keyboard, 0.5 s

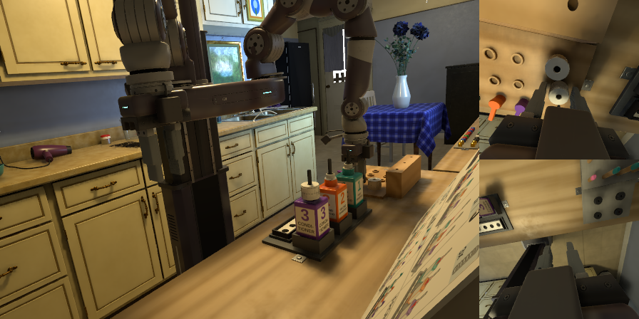R -133 118 485, 0 100 1, -68 1 -74, 30. L 321 320 898, 1 100 0, -67 1 -74, 48. Base. Camera 347, -3 23 97, 99 11 0

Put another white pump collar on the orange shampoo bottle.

L> f1 x16
